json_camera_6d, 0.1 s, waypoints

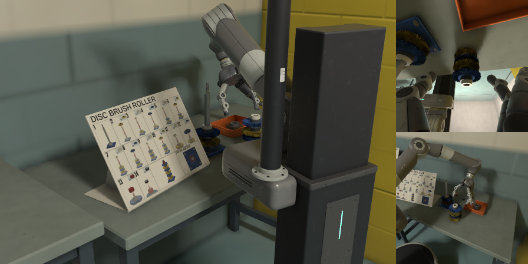R 172 -98 1772, 27 94 -18, 87 -17 46, 118, tips 0 -71 176, 30 123 159, 0 70 178, -30 125 157. Base. Camera 651, 0 -94 -34
{"arm": {"position": [0.172, -0.098, 1.772], "rotation": [-0.400, 0.286, 0.871, 0.875, -0.165, 0.456], "gripper": 0.118, "thumb": [0.000, -0.071, 0.176], "index": [0.030, 0.123, 0.159], "middle": [0.000, 0.070, 0.178], "ring": [-0.030, 0.125, 0.157]}, "base": [0.000, 0.000, 0.000]}

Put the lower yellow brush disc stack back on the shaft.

{"arm": {"position": [0.196, -0.100, 1.771], "rotation": [-0.381, 0.282, 0.881, 0.887, -0.157, 0.434], "gripper": 0.119, "thumb": [0.000, -0.071, 0.176], "index": [0.030, 0.125, 0.157], "middle": [0.000, 0.070, 0.178], "ring": [-0.030, 0.125, 0.157]}, "base": [0.000, 0.000, 0.000]}
